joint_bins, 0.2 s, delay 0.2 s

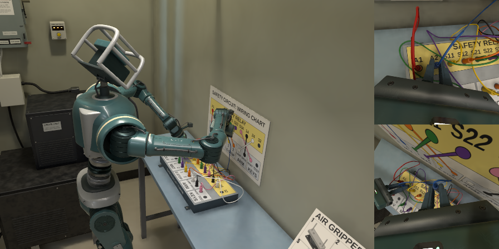R joints 84 24 -83 81 80 -62 12, 590 -10 1075, 34 41 -85, 72 -69 -5, 12. L joints 83 48 -114 113 37 -48 71, 495 160 932, 54 -18 -82, -33 -94 -1, 13. Torso joints 490. Base. Camera -130 -1184 1774, 37 83 -42, 92 -39 3

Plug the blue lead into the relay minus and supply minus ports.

128 128 128 127 128 128 127 1 124 126 128 124 124 130 129 0 128 128 128 128
